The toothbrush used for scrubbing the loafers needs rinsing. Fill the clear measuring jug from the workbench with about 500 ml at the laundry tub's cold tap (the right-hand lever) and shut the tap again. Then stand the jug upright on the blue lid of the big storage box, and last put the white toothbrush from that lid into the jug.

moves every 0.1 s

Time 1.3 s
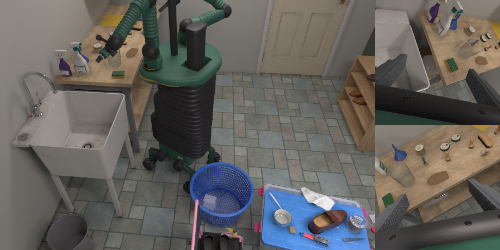C544 R450729804430566528541504591110e563723774 L371730641453563561558470576110e442656660

R500499499 L500499499
R498500500 L496500505499502500500
R495501501500499498500 L489502514498505500500
R493502501500498497500 L480504525496509500500
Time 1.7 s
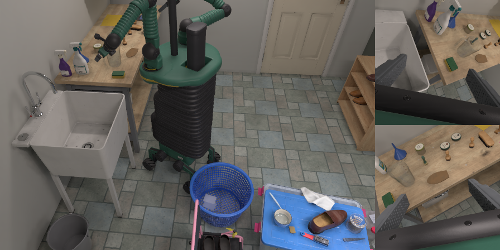C544 R449729805431567527540503592110e563722775 L369730645456565562562472573110e442656660

R492503502500498498500 L473505535494512501500
R492503502500498498500 L469506541494513501500
R493502501499498498500 L469507543494514501500
R492503501499498497500 L471509543494514501500
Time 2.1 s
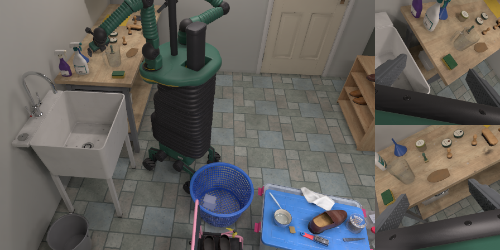C544 R446731806433570525537503593110e560719778 L356734663469570564576478561110e439656658

R489505501500497496500 L474511544494513501500
R488506502500496496500 L477513545494512501500
R487506502499496496500 L479515546494511502500
R487507502499496496500 L483517547495511502500
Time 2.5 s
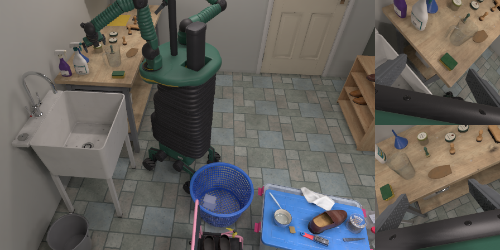C544 R440734807436574520532502595110e556715784 L346740683479576562586484548110e431656656

R488506502500496496500 L486519547496510501500
R488506501500497496500 L488521546496509501500
R489507500500497496500 L489522546496508501500
R489508500500496496500 L491523546496509501500
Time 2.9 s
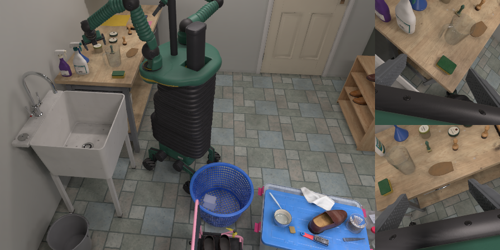C544 R435738807440578516527501596110e550712789 L341750703488580559592487536110e420658654

R489508500500496496500 L493523546496509501500
R489507500499496495500 L495525545496509501500
R490507500499497495489 L498526545496509502500e468513507
R490508499500497496500 L501527544496509502500
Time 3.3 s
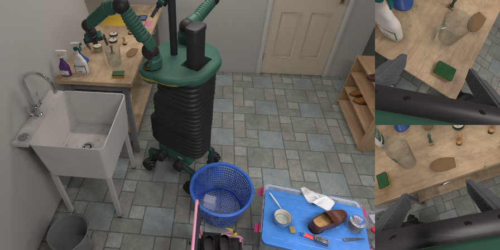C544 R430742808445582512522500598099e543708794 L339761723495583555597490523110e405663657

R492509498500496496485 L504528543496509501496
R493508497500496496500 L505529543496509501500
R493509497499496496489 L503529543496509501488
R492509497499496496500 L499527544496508501500
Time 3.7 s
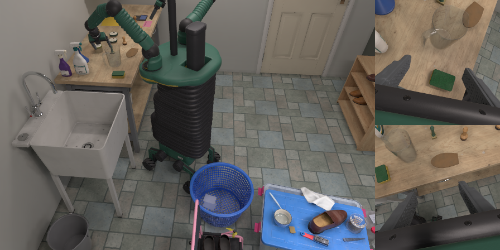C544 R427746807449586508515500599077e538707798 L341774742503586550599491510096e393671666

R492509497499496496489 L495526544496508501484
R494508497500497496500 L491524545496507501500
R496506497500498497489 L487522544497507501479
R497504497500498498500 L483520544498506501500
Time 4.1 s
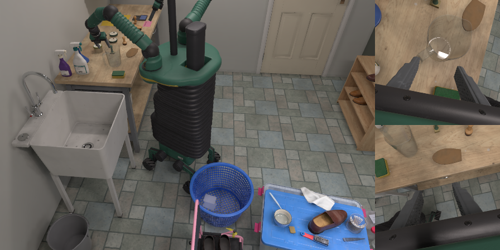C544 R424750807454588505511500599055e532705801 L336784762508589545600492499061e383685681

R498503496500498498489 L481519544498506502486
R498504496500498498500 L483516538498505502500
R498505496500498498500 L486512529498503501500
R499503497 L491507517499502501500
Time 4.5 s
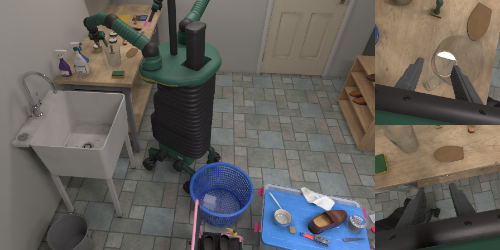C544 R423753806456590504508500600044e530705802 L329791777510591541599492493052e378704696

hold
hold
R501497497500500500500
R500498497 L500498498
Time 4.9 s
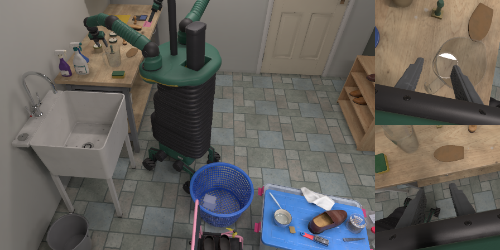C544 R423753806456590504508500600044e530705802 L329791778510591541599493492052e378707698

hold
L500500500500500500496
L501505502
L502512504501499500493
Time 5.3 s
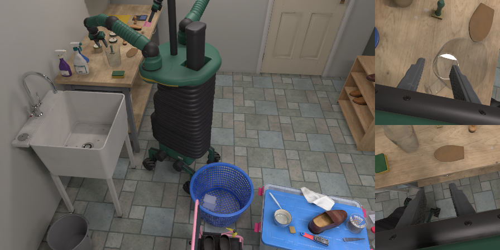C544 R423753806456590504508500600044e529705802 L329793779510591541599493492041e378709699

L503520508
L504526511500500500491
L504529513
L503527512501500501497
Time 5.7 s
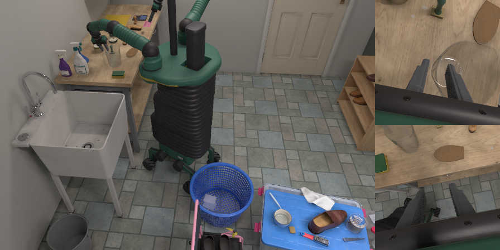C544 R423753806456590504508500600044e529705802 L331805784510591541599492492029e377718703

L503521509
L503514505
L502506502
hold
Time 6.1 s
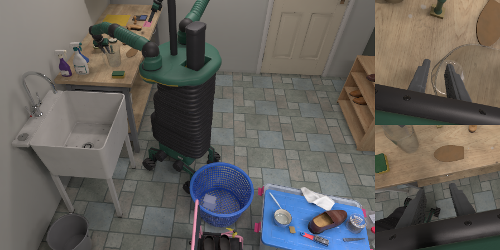C544 R423753806456590504508500600044e529705802 L331810787509590542599493492029e378724705

hold
L500498498500500500471
hold
hold
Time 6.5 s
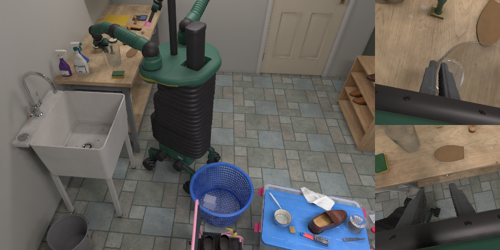C544 R423753806456590504508500600044e529705802 L331810787509590542599493492007e378725705

hold
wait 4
L501498497
L502498496
hold
